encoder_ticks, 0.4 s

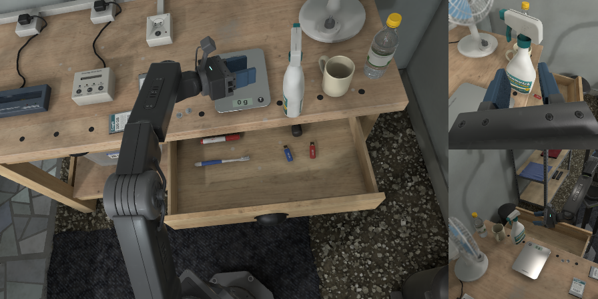R joints -41 35 77 94 -66 93, 530 238 398, 86 -47 -22, -41 -87 26, 43. Camera 182 -128 1068, 22 37 -90, 65 -75 -15
1587,2442,2929,3123,1294,3109,43

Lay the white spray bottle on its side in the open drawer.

1610,2699,2522,3174,1067,3099,43
